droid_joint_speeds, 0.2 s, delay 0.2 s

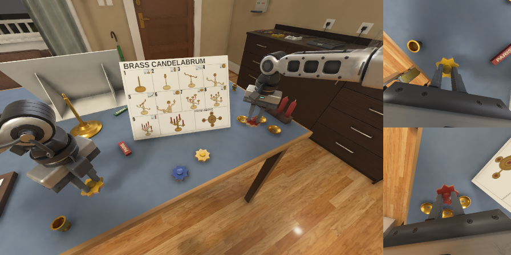R joints 104 48 -119 76 104 -75 63, 521 -340 86, 0 0 -100, 64 77 0, 20. L joints 85 60 -91 125 -95 87 125, 354 214 82, 0 0 -100, 86 -52 0, 20. Torso joints 368. Base. Camera 122 -16 448, 73 -13 -67, -18 -98 0

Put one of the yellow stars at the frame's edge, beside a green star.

[-0.02, -0.55, 0.08, -0.11, 0.11, -0.03, 0.57, 1.00, 0.03, 0.53, 0.03, -0.30, 0.11, 0.03, -0.67, 1.00, -0.007, 0.000, 0.000, 0.00]
